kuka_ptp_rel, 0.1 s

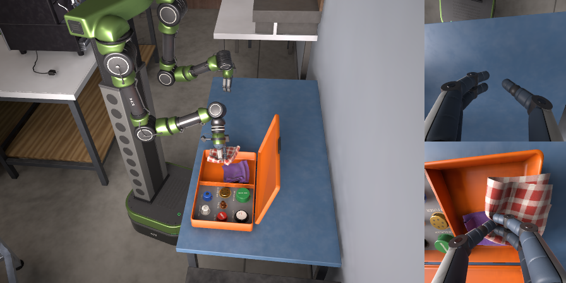R joints -25 0 111 134 105 86, 463 -137 84, 12 -3 -99, -29 96 -6, 0, tips 0 -7 145, 12 5 146, -12 4 146. L joints 7 -17 136 -44 -111 -110, 318 324 133, 0 0 -100, -11 99 0, 22, tips 0 20 145, 12 -19 147, -12 -19 147. Torso joints 673. Base. Camera 927 -1199 1334, -31 64 -70, 92 39 -5

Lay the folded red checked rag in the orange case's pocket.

R: PTP_REL {A1 1.80, A2 0.27, A3 -1.18, A4 0.95, A5 -1.02, A6 -1.09}
L: GRIP(22.3)
